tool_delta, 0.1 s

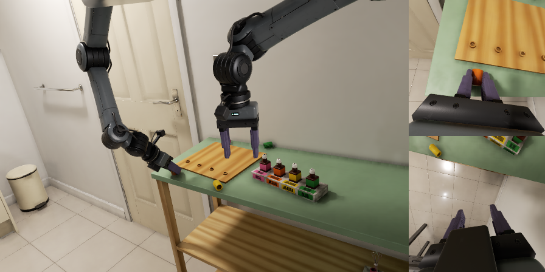R 48 315 678, 0 100 0, 97 0 -26, 60. L -191 516 1031, 45 77 46, 71 0 -70, 24. Base. Camera 538, -5 36 93, 99 14 0

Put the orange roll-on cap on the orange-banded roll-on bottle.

R504503502500500498500 L502500497500500500476 B500500500
